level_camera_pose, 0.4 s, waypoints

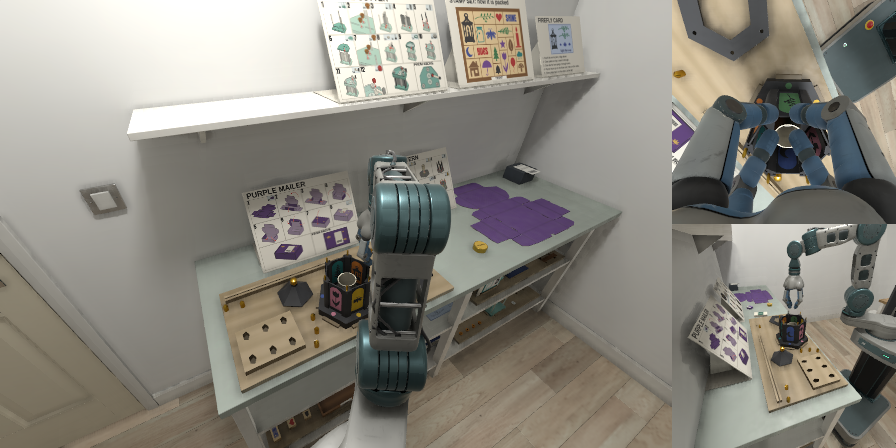R 110 542 593, 0 100 0, -72 0 -69, 24, tips 0 -22 157, 22 0 157, 0 22 157, -22 0 157. Base. Camera 752, 0 58 81, 100 0 0
R527635398500600500428500431024t500500500i500500500m500500500r500500500 B500500500

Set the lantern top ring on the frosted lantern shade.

R528635398500600500428500431106t500450506i569500500m500552505r430500500
